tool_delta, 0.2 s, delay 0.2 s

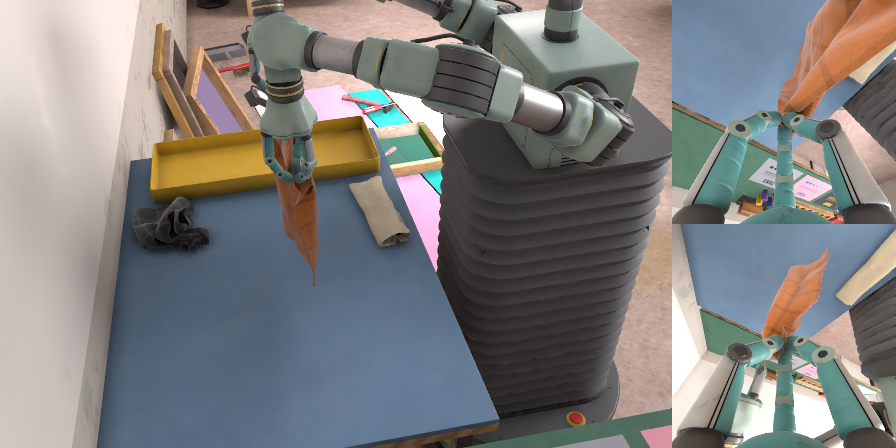R -137 603 1150, 7 91 -41, 99 0 16, 0, tips 0 -9 148, 6 5 149, -4 4 147. L -107 656 973, 0 100 0, 25 0 97, 3, tips 0 8 147, 8 -6 148, -10 -5 147. Base. Camera 961, -3 62 78, 100 5 0

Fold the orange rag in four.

R458501479500500500517t500519489i476485482m520487484 L494487507500500500506t500483490i478514484m521511487 B500500500
